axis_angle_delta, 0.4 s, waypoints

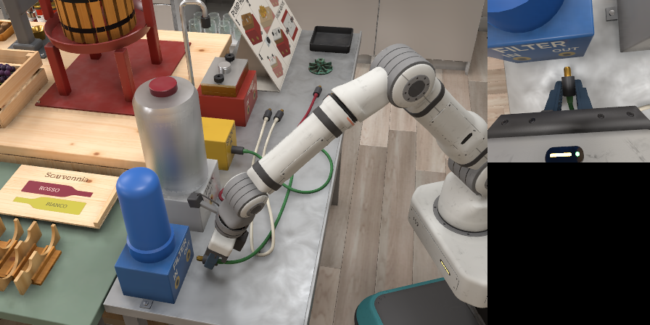R 715 47 881, 35 -16 -92, -46 -89 -2, 20. Base. Camera 773 873 1846, -13 -75 -65, -97 22 -6

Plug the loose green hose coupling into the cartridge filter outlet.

position: 1.8 -1.0 0.2; rotation: -0.37 -0.92 -0.12 0.9; gripper: 0.0
base: -0.1 0.0 0.0
